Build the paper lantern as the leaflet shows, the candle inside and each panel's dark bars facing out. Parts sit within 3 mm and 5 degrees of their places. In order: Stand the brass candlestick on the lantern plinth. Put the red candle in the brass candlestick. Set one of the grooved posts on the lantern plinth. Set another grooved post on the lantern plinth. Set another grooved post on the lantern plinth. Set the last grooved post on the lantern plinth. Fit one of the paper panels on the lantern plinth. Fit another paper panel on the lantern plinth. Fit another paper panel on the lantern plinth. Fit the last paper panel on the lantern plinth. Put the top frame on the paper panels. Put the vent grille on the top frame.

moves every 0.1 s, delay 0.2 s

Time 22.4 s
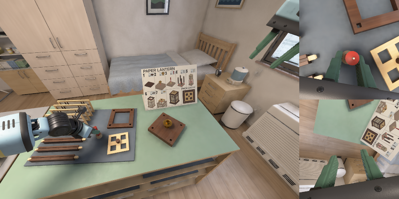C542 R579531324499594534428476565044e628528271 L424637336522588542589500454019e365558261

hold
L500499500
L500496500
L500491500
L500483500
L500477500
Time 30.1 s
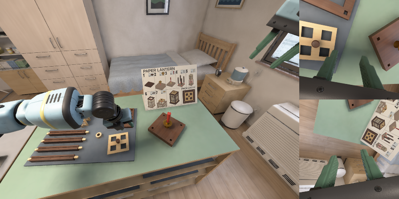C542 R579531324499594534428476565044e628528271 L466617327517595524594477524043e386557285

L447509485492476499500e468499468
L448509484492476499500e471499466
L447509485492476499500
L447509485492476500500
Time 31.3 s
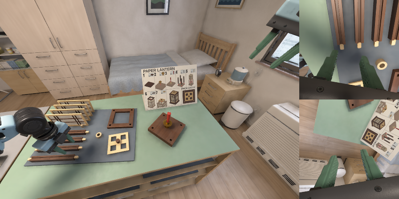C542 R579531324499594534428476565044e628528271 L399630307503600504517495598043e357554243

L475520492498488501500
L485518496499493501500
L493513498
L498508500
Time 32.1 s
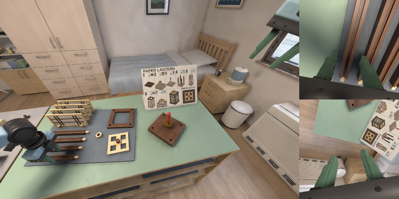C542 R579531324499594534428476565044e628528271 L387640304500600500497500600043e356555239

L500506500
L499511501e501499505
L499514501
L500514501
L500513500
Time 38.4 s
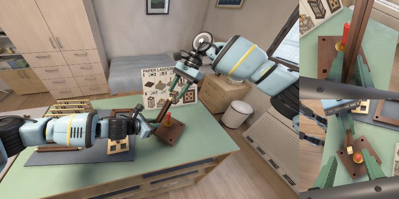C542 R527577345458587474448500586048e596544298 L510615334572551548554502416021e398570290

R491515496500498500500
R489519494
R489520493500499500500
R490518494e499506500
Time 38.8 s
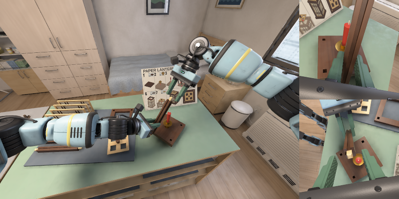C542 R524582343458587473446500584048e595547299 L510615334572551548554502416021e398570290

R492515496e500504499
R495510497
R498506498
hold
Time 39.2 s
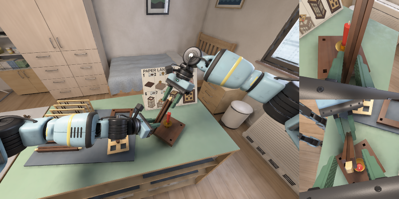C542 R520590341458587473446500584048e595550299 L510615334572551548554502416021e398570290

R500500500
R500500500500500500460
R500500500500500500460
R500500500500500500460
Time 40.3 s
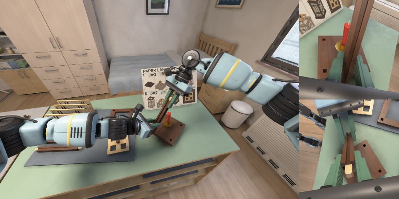C542 R520590341458587473446500584021e595550299 L510616334572551547554502416021e398570290

hold
hold
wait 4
L498499499
L495496497
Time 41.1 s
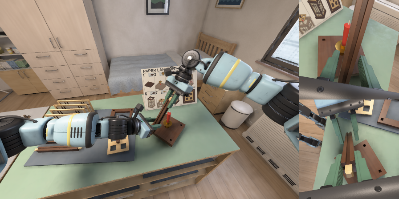C542 R520590341458587473446500584021e595550299 L510616334572551547554502416036e398570290

R499499505502499499500 L486492493498499500500
R499499513504497496500 L476489487496498499500
R498498525508494492500 L466489485490494498506
R496497540512490488500 L459492484483490498500
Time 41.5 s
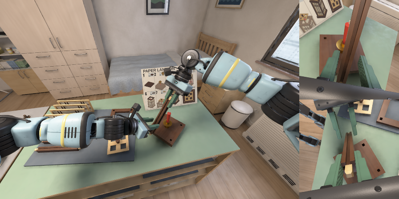C542 R519590343461589475444499583021e592549300 L504612331571552547556499417036e392567287

R498496550515487484500 L455496487478486497500
R503496552516486482500 L454501490474484497500
R508498544515487482500 L453505492473481497500
R512502532511490485500 L453508493474480498500
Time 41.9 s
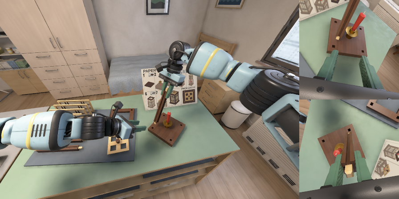C542 R519589362484598488430497571021e571542305 L485610325565563543570473434042e379559278

R512506519507493490500 L453511495474479498500
R509508509504496495500 L453511496475478499500
R504507503 L452512496476477500500
R502504500 L452512496477476500500
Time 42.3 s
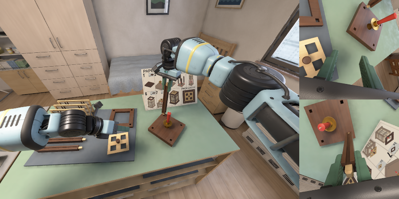C542 R523591371500600499422501563021e561540305 L465614323554576536584453473042e370553268

L452511496479474500500
L452510496480474501500
R500500500 L452511496480474502500
L452511497481473503500
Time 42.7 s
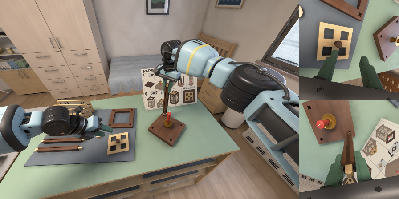C542 R524592372501600499422501563021e562541305 L444619321542586528585452522042e363552259

L452510496482472504500
L452510496484471504500e495495489
L451510496485471505500
L451510495486471506500
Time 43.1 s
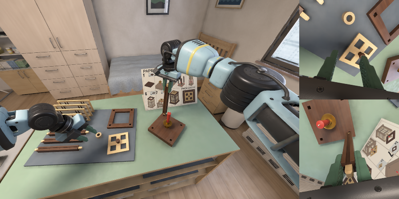C542 R524592372500600499422501563021e562541305 L424623319528594519568467565042e360551253

L452511495487470506500
L453512496488470507500
L454513496489471507500
L457516496491472508500
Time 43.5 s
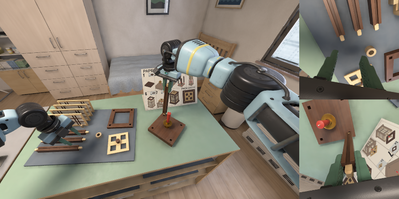C542 R524592371500600499422501563021e562541305 L401629317511599508529489595042e359551249

L465519497493476507500e502501505
L475521498495483506500
L484518499498490504500
L492514499499496502500
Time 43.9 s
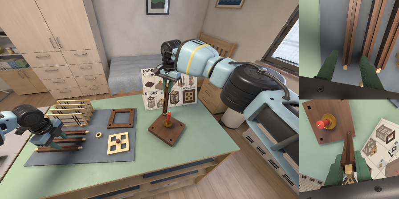C542 R524592372501600499422501563021e562541305 L388635316501600501500499600042e359552250

L497508500
L500503500500500500500
hold
hold
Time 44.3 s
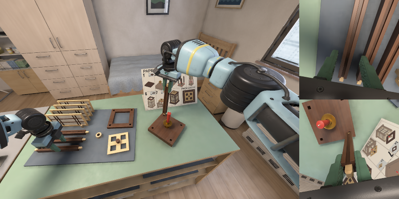C542 R524592372501600499422501563021e562541305 L385640316500600500496500600042e360553251

R500501500 L500503500
R499503500501500500500 L501507500
R499506500501501501500 L501511500
R500507499 L500514500
R500509500 L500515500500501499500
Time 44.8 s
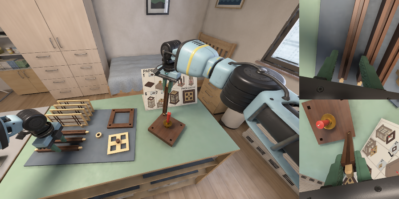C542 R524593371500600500423500563021e563541305 L386642316500600500496500600042e360554252

R500509500 L501514499
R500510500 L500510500
R500509500 L500506500
R500507500 L500503500
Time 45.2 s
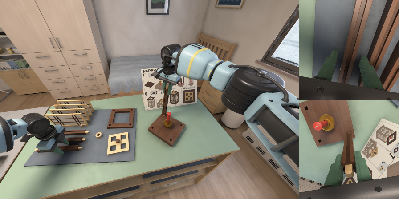C542 R524597371500600500423500564021e564543305 L386647316501600500497500600042e361556253

R500504500
R500502500
L500500500500500500460
L500500500500500500460
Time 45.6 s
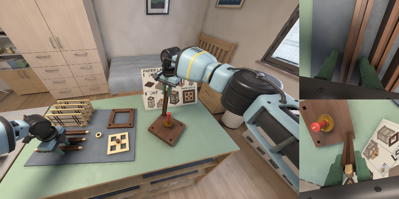C542 R524599371500600500423500564021e564544305 L386649316501600500497500600042e361556254

L500500500500500500462
hold
hold
hold
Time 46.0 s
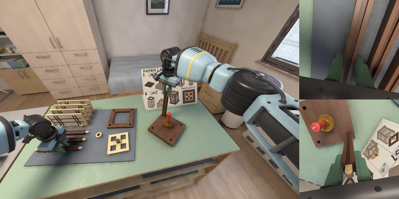C542 R524599371500600500423500564021e564544305 L386649316501600500497500600021e361556254

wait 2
L500499501
L500496501
L500491501
L500483500
L500477500
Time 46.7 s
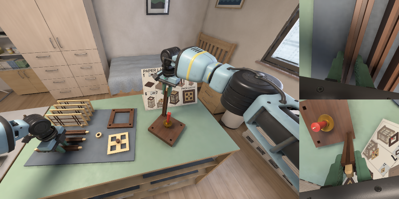C542 R524599371500600500423500564021e564544305 L386647316501600500497500600021e361555253

L500477500
L500482500
L500491500
L500497501
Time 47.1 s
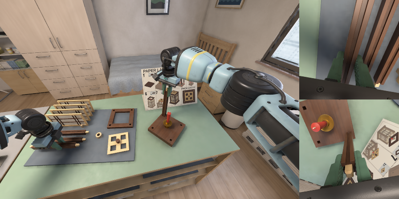C542 R524599371500600500423500564021e564544305 L386638316501600500497500600021e359553250

hold
hold
R500502500500500500514 L505494501
L512487503500500498500
L524481506500500494500e502492506
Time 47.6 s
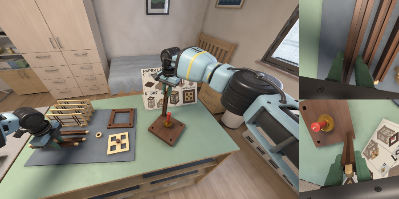C542 R524599371500600500423500564022e564545305 L386637316501600500497500600021e359553250

L536478508500500490500
L546479510500501487500
R500500500 L552483511499501486500
R500496500 L556485512499501485500
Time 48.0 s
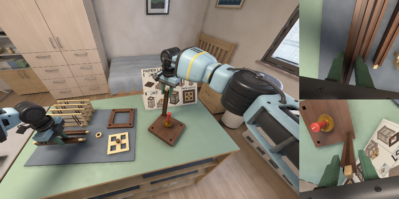C542 R524599371500600500423500564035e564545305 L398629319511599500497500600021e361550253

R500490500 L556485512500500485500
R499480497500503501500 L556485512500500485500e511500520
R498472494500506503512 L556485512500500485500e513501522
R496468488499512507500 L556485513500500485500e514503522
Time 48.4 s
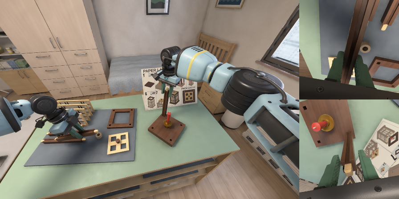C542 R524597371500600500423500564035e565542305 L422622324532595499498501600021e365551262

R494468483498518511500 L555485513500501484500e515506521
R493471478497522514500 L555484512500501484500e516507521
R491476475495525516500 L555484512500500485500e518509521
R489483470493526517500 L556485512500500485500e520511521
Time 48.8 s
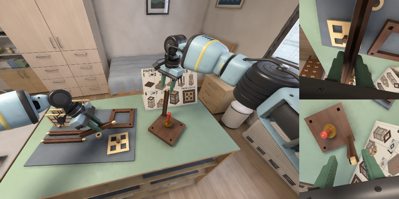C542 R521583365488599500438492578047e576537304 L445616329552585498499502600021e372553272

R488486468492526516500 L555484513500500485500e521511521
R488491468491524515500e535505489 L554484512500500485500e522512520
R487495470490522514500 L553484512500500485500e524514519
R486499476492517512500 L551483512500500485500e525514518
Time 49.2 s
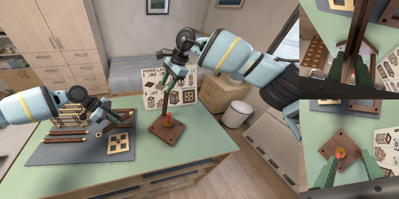C542 R517575353465594500474491596047e592539299 L469609335569572498500503600021e381558281

R487507482494512509500 L548486511500500486500e525515517
R490509489496506505500 L540488510500500488500e522514513
R493506495498502502500 L531490508500500491500
L520493505500499494500
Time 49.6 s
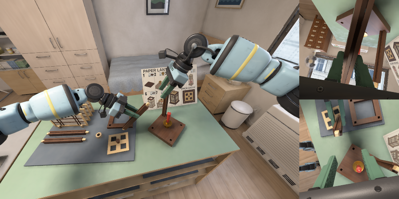C542 R512576343451587500498499600047e599542297 L491603339583556498501503600021e392564288

L512497502500499497500
R500500500 L505498501501500498500
hold
L500500500500500500500
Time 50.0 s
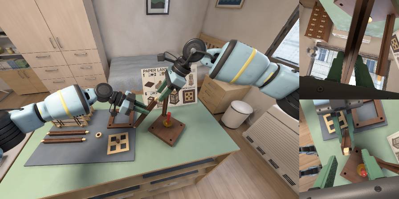C542 R510577343450587499498500600047e599543297 L499600341587550498501502600021e396566290

hold
hold
R498503498499501500500
R495508497498502500500
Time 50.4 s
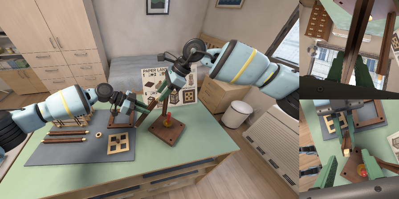C542 R510577343450587499498500600047e599543297 L499600341587549498501502600021e396566290

R490515496498502500500
R487520496498501500500
R487522497
R489520499
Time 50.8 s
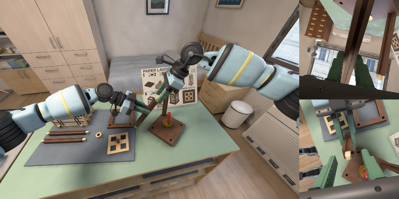C542 R507582341450586498500502600047e597545298 L499600341587549498501502600021e396566290

R492514500
R495508500
R498503500
hold
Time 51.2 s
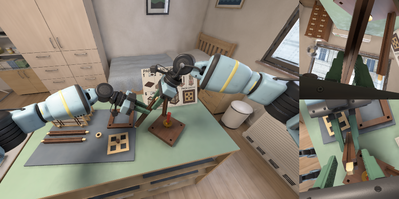C542 R503589341450587497500503600047e594548299 L499600341587549498501502600021e396566290

hold
R500500500500501500460
R500500500500501500460
R500500500500500500460
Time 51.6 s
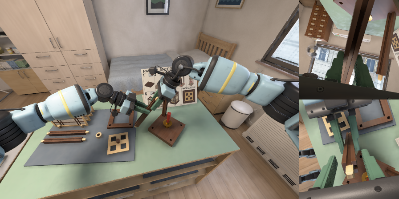C542 R503589341450586498501503600041e594549299 L499600341587549498501502600021e396566290

hold
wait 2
L500500501
hold
hold
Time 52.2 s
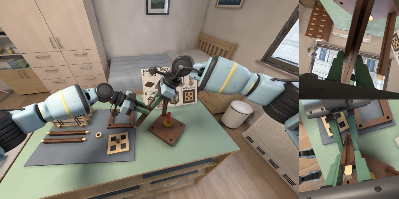C542 R503589341450587498501503600021e594549299 L499600341587549498501502600021e396566290

L500500501500500500515
hold
hold
hold
hold
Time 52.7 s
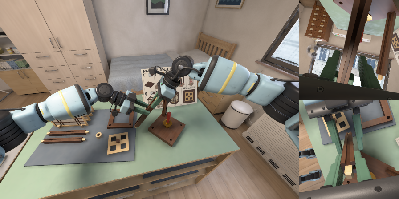C542 R503589341450587498501503600021e594549299 L499600341587549498501502600036e396566290

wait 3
L498499500
L494497500
R504498499501498499500 L485494500500500501500
R510495497502496497500 L474491499500500502500
R519490494505492495500 L462491499500500505506e478485488
R529485492507487492500 L453495497500500509500e475480486
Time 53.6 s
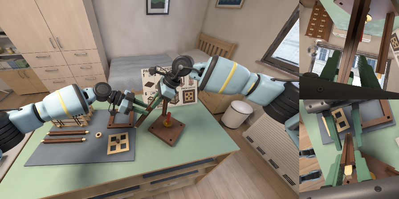C542 R504589340451587497499502600021e595548299 L495599341586550498501502600036e392565287

R539482490508483490500 L449501496500500512500e475481484
R544481489507480488500 L447510494499500514500e477485483
R548482493507478487500 L447515494500500515500e479486483
R549486499507477487500 L446519493500500516500
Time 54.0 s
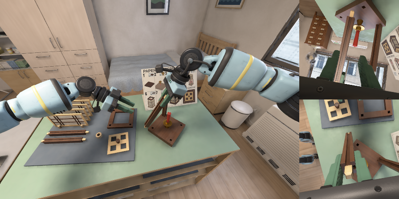C542 R520582336465594498475492596021e603541295 L472598340577564498500502600042e381557281

R546496508506477487500 L447521492500500516500
R542504519505477486500 L447521493500500516500
R535513526503478487500 L447523493500500516500e487492485
R527519529502480488500 L447522493500499516500e488491486
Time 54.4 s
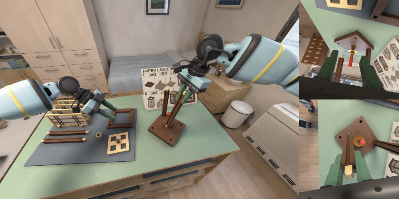C542 R537579338481598499446491584021e607538292 L451605337563578499499502600042e373554274

R518522526502484490500 L447521493500499516500
R512523519501489493500 L447522492500499516500
R507518511501493496500 L447521492500500516500
R503513506 L447521492500500516500
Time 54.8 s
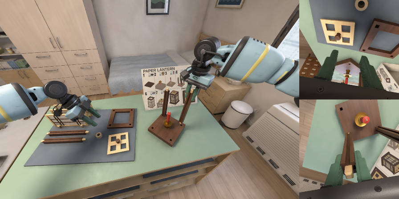C542 R548587349498600499425499566021e603540295 L428615334543590499498502600042e368552267

R501507503501499499500 L446521493500499517500e493497489
R500503501 L447522493500499516500e494497490
L450523494500499515500e495500491
L455525494500499514500e497503494
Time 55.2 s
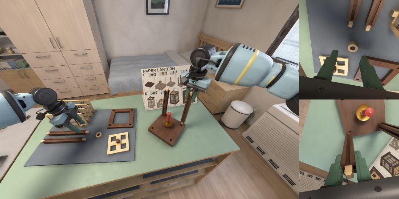C542 R549591351500600500422500563021e602541295 L403625330518598500497501600042e365551262

L464526495500500512500
L476524497500500508500
L487521498500500505500
L494514499
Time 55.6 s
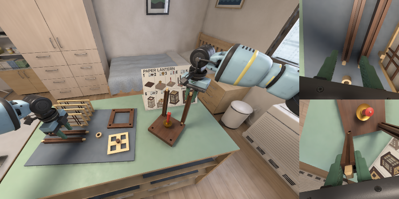C542 R549592352500600500422500563021e602541295 L388634328503600500496500600042e364553260

L498508500
hold
hold
hold
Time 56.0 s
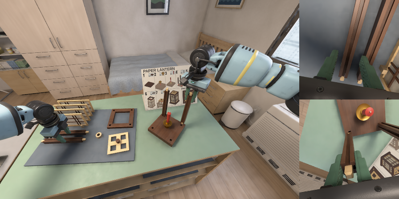C542 R549592351500600500422500563021e602541295 L385640328500600500496500600042e365555261

R500502500 L500503499
R499504500499500501500 L501506499
R499505500 L501511500
R499506501500499501500 L501514501
R500506501 L501515500
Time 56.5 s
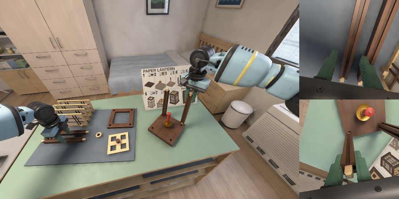C542 R549593352500600499422500563021e602542296 L386641328500600500496500600042e365556261

R500507500 L501514500
R500508500 L500510500
R500509500 L500506500
R500509500
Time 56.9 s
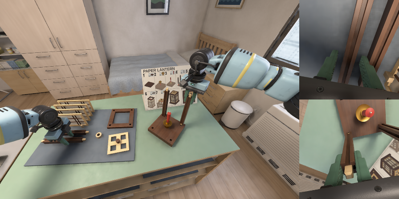C542 R549596352499600500422499562021e602544295 L386647328500600500496500600042e366558263

R500509499 L500500500501501500460
R500508499 L500500500501501500460
R500505500 L500500500500500500464
hold
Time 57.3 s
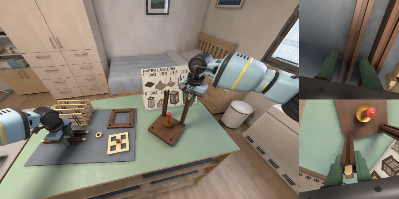C542 R549600352499600500422499562021e602546295 L386648328500600501497499600028e366558262

L500500500
R500503500
L500499500
L500496500
L500491500
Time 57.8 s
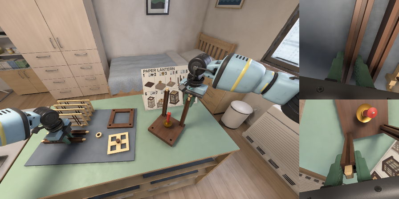C542 R549600352499600500422499562021e602546296 L386648328500600500497500600021e366558263

L500483501
L500477501
L500477501
L500482500e497490497
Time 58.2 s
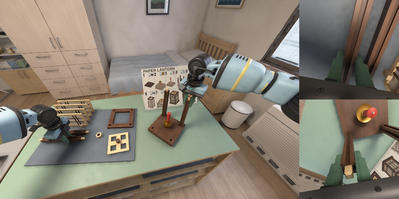C542 R549600352499600500422499562021e602546296 L386642328500600501497499600021e365556261

Re500498500 L500490500
hold
hold
hold
